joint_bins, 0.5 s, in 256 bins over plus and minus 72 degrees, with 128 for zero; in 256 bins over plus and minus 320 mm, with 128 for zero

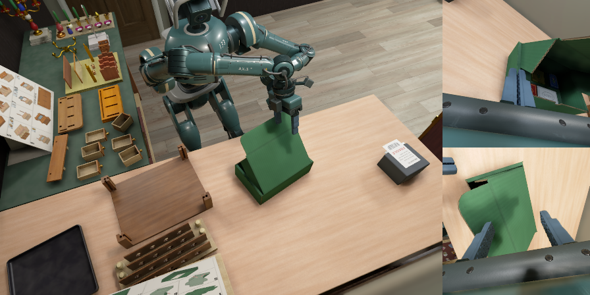R joints 128 -3 -118 62 121 -76 -32, 556 32 254, 32 -2 -95, 95 -4 32, 75. L joints 52 51 -63 137 10 -76 87, 486 141 133, 90 -17 -40, -4 -95 30, 2. Torso joints 319. Base. Camera 939 -449 968, -50 28 -82, 55 83 -5

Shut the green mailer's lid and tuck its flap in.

128 128 128 128 128 128 128 174 121 138 153 112 191 162 104 0 128 128 128 128
